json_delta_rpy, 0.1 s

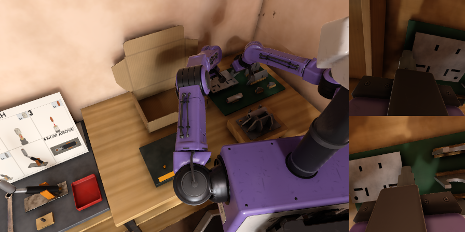R 717 -79 38, 38 17 -91, 35 -94 -3, 0. L 656 77 35, 14 1 -99, 34 -94 3, 0. Base. Camera -152 295 860, 61 -4 -79, -12 -99 -4

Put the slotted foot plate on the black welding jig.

{"right": {"position": {"x": -3.4, "y": -0.8, "z": 9.8}, "rotation": {"roll": 0.1, "pitch": 0.1, "yaw": -0.7}}, "left": {"position": {"x": -1.9, "y": 0.0, "z": 9.7}, "rotation": {"roll": -0.1, "pitch": 0.0, "yaw": -0.8}}}
